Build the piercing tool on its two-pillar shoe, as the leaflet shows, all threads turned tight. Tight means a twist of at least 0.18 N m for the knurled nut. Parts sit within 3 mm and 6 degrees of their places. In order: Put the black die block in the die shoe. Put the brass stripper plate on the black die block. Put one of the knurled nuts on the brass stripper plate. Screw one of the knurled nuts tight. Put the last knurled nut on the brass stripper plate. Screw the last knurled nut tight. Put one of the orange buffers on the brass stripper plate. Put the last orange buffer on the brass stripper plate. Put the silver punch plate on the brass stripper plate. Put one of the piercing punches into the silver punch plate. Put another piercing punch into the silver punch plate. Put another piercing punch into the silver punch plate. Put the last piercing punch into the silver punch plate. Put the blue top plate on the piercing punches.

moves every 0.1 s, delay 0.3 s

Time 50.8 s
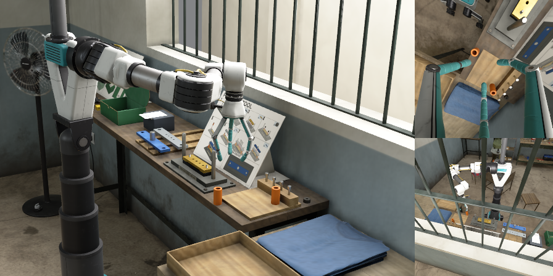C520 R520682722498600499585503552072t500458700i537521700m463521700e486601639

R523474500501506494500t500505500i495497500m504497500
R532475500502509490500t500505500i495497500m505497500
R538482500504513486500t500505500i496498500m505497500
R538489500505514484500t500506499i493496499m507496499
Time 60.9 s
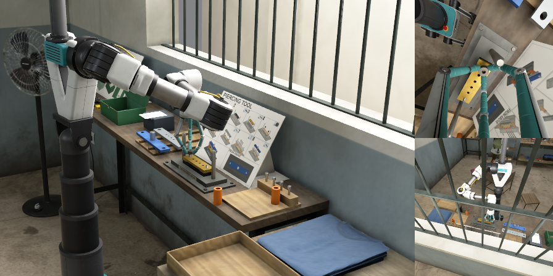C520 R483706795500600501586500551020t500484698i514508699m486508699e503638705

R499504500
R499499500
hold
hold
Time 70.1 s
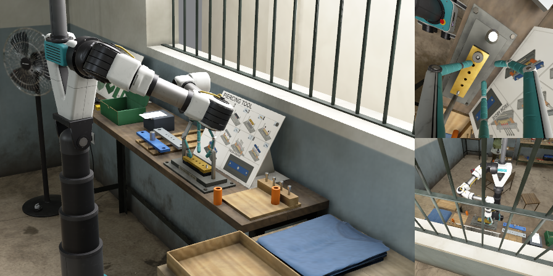C520 R492707794501600499586500551060t500463700i531518699m469518699e503636703

R492499513
R491499521
R493499525
R495498528t500504499
R500498527t500511498
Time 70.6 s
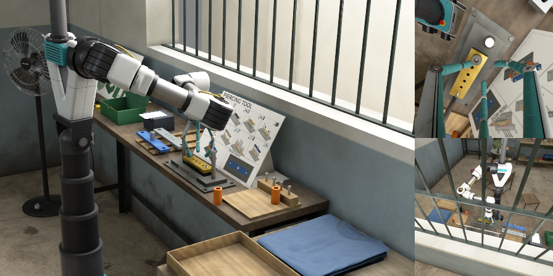C520 R490708796501600499586500552062t500460700i531518699m469518699e503637707

R506499517t500516498
R509499504t500515498
R508499489t500503500
R507499480t500497501
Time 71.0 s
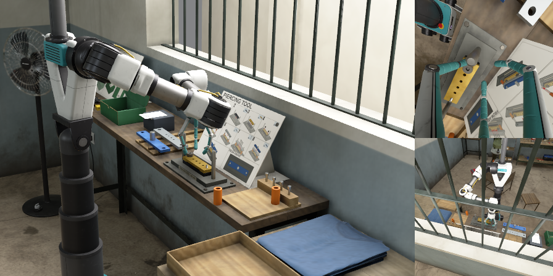C520 R490707805501600499586500552059t500464699i531518699m469518699e502638715

R505499474t500495501
R501500471t500491501
R496501476t500488502e503495478
R491502484t500486502e501498486
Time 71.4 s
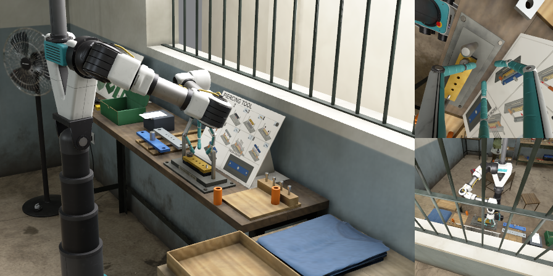C520 R493707801501600500586499551053t500473698i531518699m469518699e503637709

R491500498t500495501
R490499510t500502500
R491499520
R492499526
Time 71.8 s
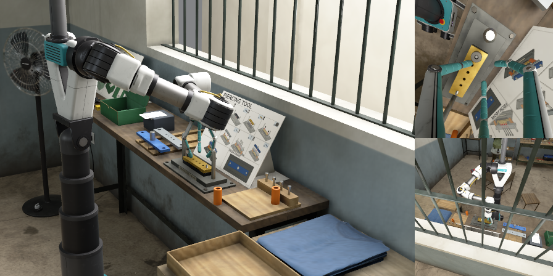C520 R492708794501600500586500551062t500460700i531518699m469518699e503636704

R495498529t500505499
R500498528t500512499
R506498517t500516498
R509499503t500514498
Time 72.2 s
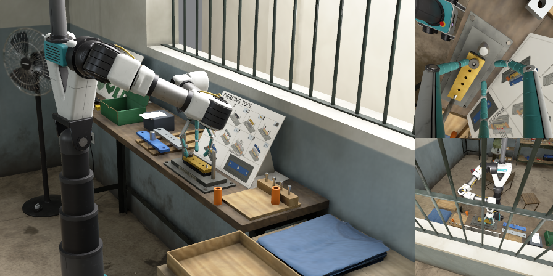C520 R489708801500600499585501552067t500452701i531518699m469518699e502638711

R508499488t500502500
R507499479t500497501
R505499474t500495501
R502500471t500491501
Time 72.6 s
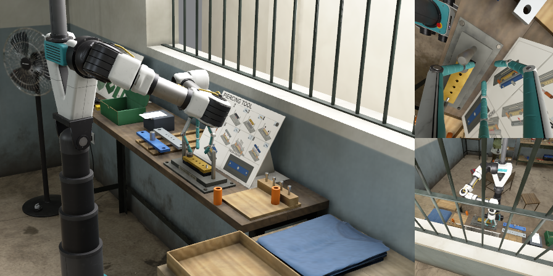C520 R491708804501600499586500551056t500469699i531518699m469518699e502637713

R496501475t500488502
R492501484t500486502
R491500498t500496500
R490499510t500502500
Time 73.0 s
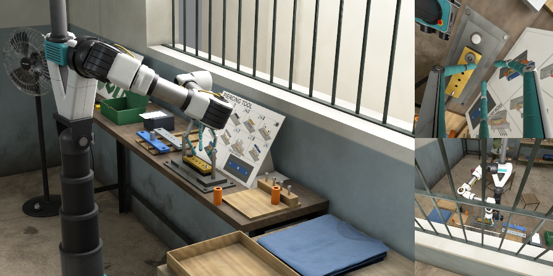C520 R493708796501600500586500551059t500465699i531518699m469518699e503637705

R490499521e499500520
R491498527
R495498530t500505499
R499498528t500511498
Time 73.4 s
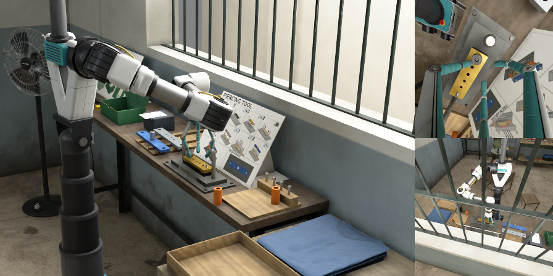C520 R490708796501600499586500552062t500459700i531518699m469518699e503638707

R506498517t500515498
R509499503t500513498
R508499488t500501500
R508499478t500497501
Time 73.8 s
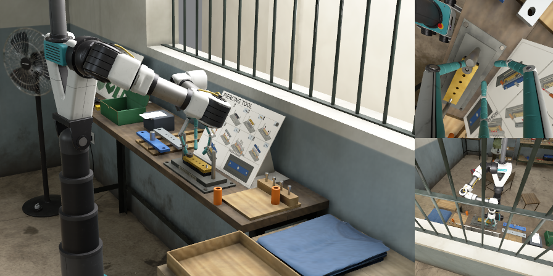C520 R489708805501600499586500552059t500465699i531518699m469518699e502638715

R506499473t500495501
R503501469t500491502
R497501475t500488502
R492501484t500487502
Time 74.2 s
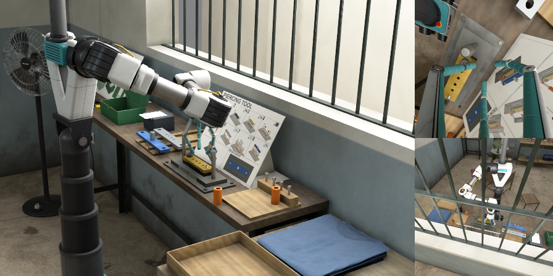C520 R493707801501600500586499551054t500472698i531518699m469518699e503637709

R491499499t500498500
R489499511t500502500
R489499522t500503500
R491499528t500502500
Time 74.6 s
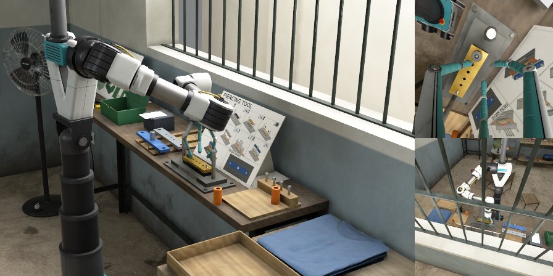C520 R492708794501600500586500551062t500460700i531518699m469518699e503637703

R494498530t500505499
R499498529t500512499
R506498517t500515498
R509499503t500512498
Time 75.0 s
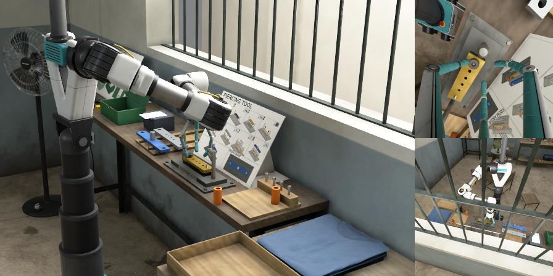C520 R489708801500600499585500552067t500453701i531518699m469518699e502638712

R508499488t500501500e505494485
R508499478t500497501
R507499472t500496501
R504500468t500491501
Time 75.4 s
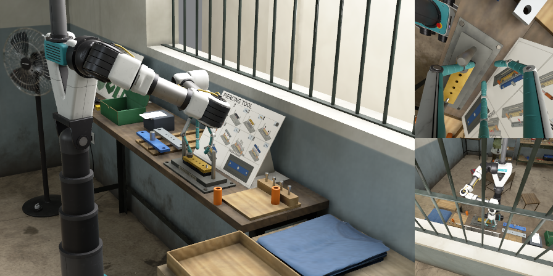C520 R491708804501600499586500551056t500468699i531518699m469518699e502638714

R497501473t500489502
R491502482t500487502
R486499491t500498500
R479499496t500502499
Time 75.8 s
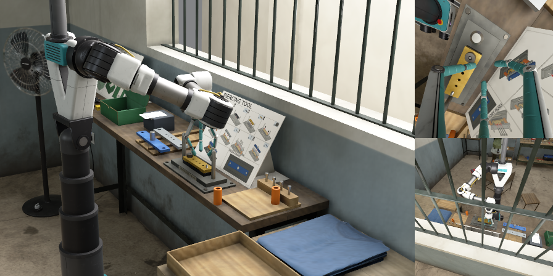C520 R493708795501600500586500551059t500464700i531518699m469518699e503636704

R474498501
R472498505t500502500
R480498506
hold
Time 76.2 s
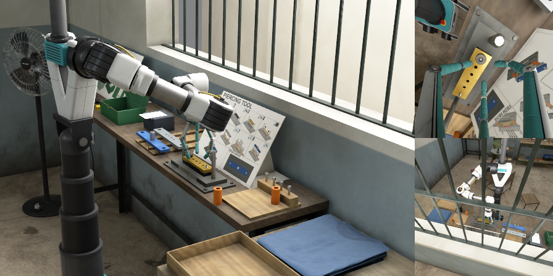C520 R488708793501600500586500551060t500463699i531518699m469518699e503637703

hold
R498499500
hold
hold
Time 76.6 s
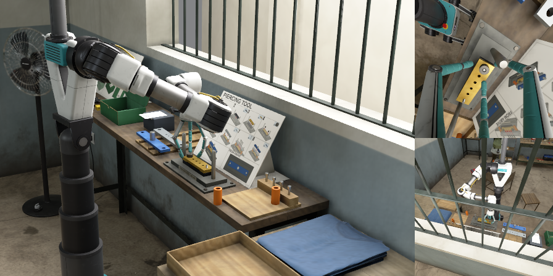C520 R483708794501600499586500551059t500463699i531518699m469518699e502639706

hold
Rt500503500i498499500m502499500
Rt500508500i493496500m506496500
Rt500512500i490494500m510494500
Rt500512500i490494500m509494500
Rt500512500i490494500m509495500
Rt500512500i490495500m509495500
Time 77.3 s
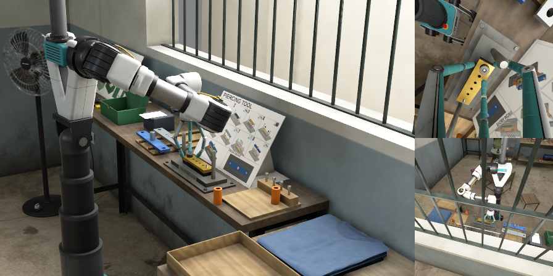C520 R483708794501600499586500551045t500472699i525514699m475515699e502639706

Rt500505500i491495500m509495500
Rt500505498i494496498m504498499
Rt500516493i479487490m516491492
Rt500527488i467480482m529484485
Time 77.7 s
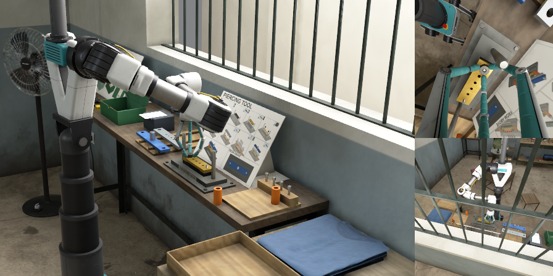C520 R483708794501600499586500551022t500483700i517510700m486508699e502639706

R499499500500501500500t500522492i473483487m522488490
R499498500500507500500t500520493
R499498501500513500500t500523491i469480485m524486489
R499498501500518500500t500526489i466478482m528484486
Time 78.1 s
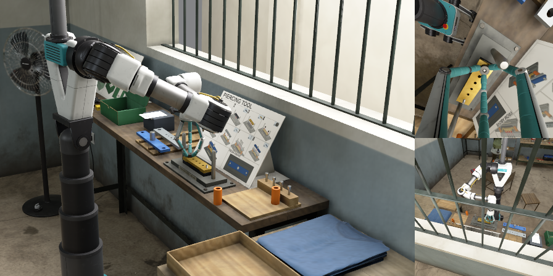C520 R483708794501600499586500551019t500485698i516510699m488507698e502639705

R499498500500520500500t500523491i469481485m524486489
R499498500500519500500t500526489i465481482m527483486
R499498500500517500500t500529488i460480480m530480484
R499498501500516499500t500526490i464482483m526481487
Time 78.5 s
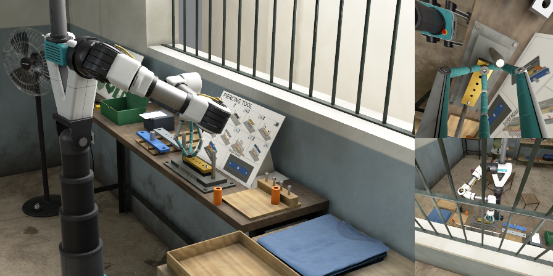C520 R483708794500600499594500535019t500485698i517508699m489509698e501640705

R500498501500515499500t500527489i462481481m527480485
R500498501500515500500t500529488i460480479m529479484e500500499
R500498501500515500500
R500498500500515500500
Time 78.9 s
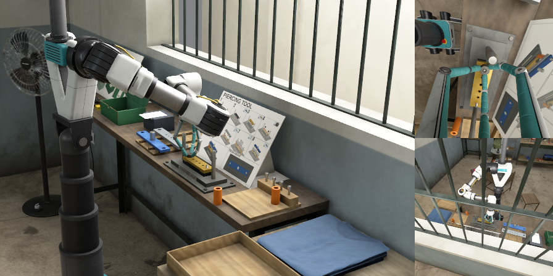C520 R483708794500600499599500517019t500485698i517508699m489508698e500642705

R500498500500515499500
R500498500500515499500
R500498500500515500500
R500498500500515500500
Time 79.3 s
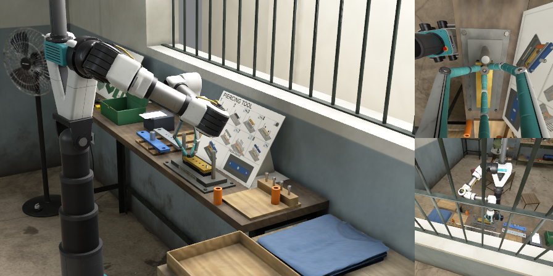C520 R482708794500600499600500499019t500485698i516508699m489508697e500643705

R500498500500515500500i460482479m528479484
R500498500500515499500
R500498500500515499500
R500498500500515500500
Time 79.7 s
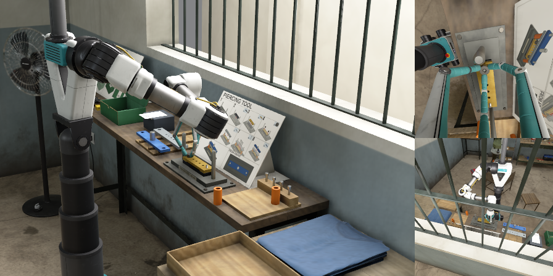C520 R482708794499600500598501482019t500485698i516507699m489508697e499644705

R501498500500515500500i459482479m528478484
R501498500500516500500
R501498500499515499500
R501498500499512499500t501529488i459484479m527476484
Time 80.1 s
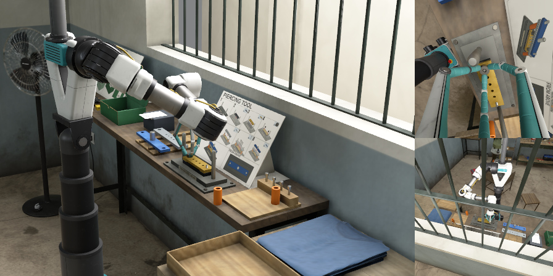C520 R482708794499600500594501466019t500485698i516507699m489508697e498646705

R501498500500509499500
R501498500500507500500
R501498500500506500500t501529488i458485480m527475484
R501498500500506500500
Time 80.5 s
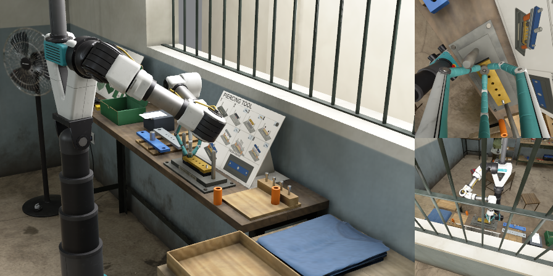C520 R482708794499600499588500453019t500485698i516506698m489509698e497647705

R501498500500505499500
R501498500500504499500t501529488i458486479m526474484
hold
Rt501529488i458487479
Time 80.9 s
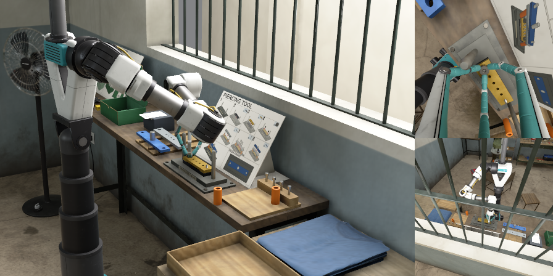C520 R482708795499600499585501447019t500484698i516506699m489509698e497648705

hold
hold
R499499500500500500500
Rt501529488i458488480m526474484
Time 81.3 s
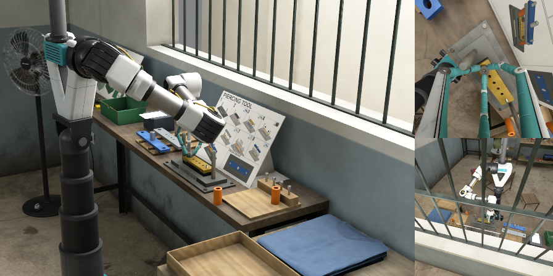C520 R482708795499600499584500446019t500484698i516507698m488508698e497648705

hold
hold
R499499500500500500500
Rt501529488i457488480m526473484
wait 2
Rt501521493i471489488m520483490
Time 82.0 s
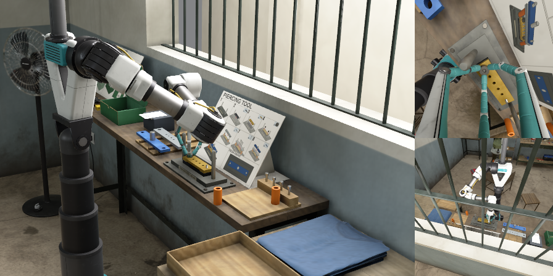C520 R482708795499600500585501447019t500485698i515507698m488508698e497648705

Rt500506498i491497497m506494498
Rt500499500i501500500m499500500
Rt500499500i501501500m499500500
Rt500499500i501502500m498501500
Rt500499500i501502500m498501500
Rt500495500i503503500m495502500
Rt500494500i503503500m494502500
Ri503502501m495502501
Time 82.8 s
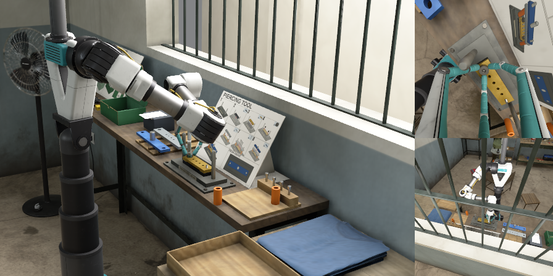C520 R483708795499600500584501446025t500481699i518509699m485510698e497648705

Rt500498501i502501501
Rm498501501
Ri500501500
R498499500500496499500
R499498500500479499500
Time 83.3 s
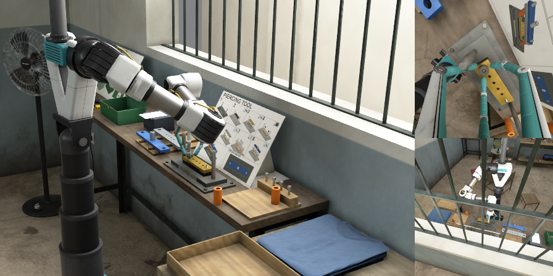C520 R482708795499600500584501446037t500475700i522512700m479512699e497648705

R500497500500459499500
R500497500500444500500
R500498499500438500500
R499499500500437500500e511480498
R499499500500442500500
